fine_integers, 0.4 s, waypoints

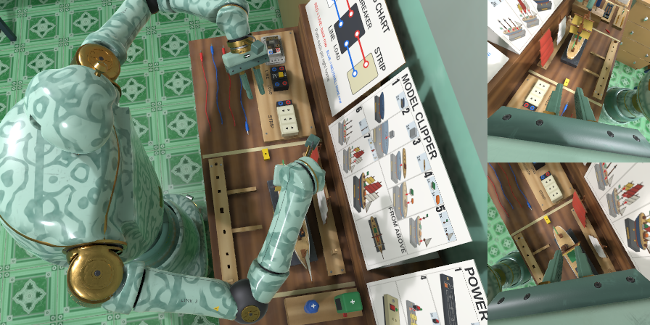R 522 -43 241, 10 35 -93, 96 -27 0, 24. L 457 215 237, 17 -64 -75, -97 -25 -1, 24. Base. Camera 372 -375 1225, 2 37 -93, 99 -14 -3
52170,-4288,24130,-23009,-17403,-4369,2401,45738,21494,23702,20469,-15880,7880,2386,0,0,0

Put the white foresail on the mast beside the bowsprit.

56849,-5883,23261,-27116,-11577,-5422,2401,45736,21491,23697,20469,-15880,7877,2386,7,-19,2
